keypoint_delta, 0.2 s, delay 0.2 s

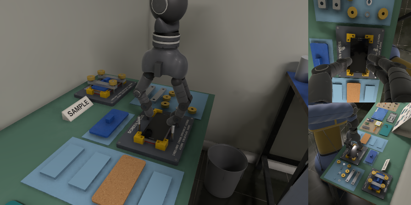R 30 288 448, 0 100 0, 93 0 -36, 43, tips 0 -33 176, 15 32 177, -15 32 178. Camera 1157, 2 50 87, 100 -4 0

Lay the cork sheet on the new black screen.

R477466453497501502506501499t500500500i500500500m500500500
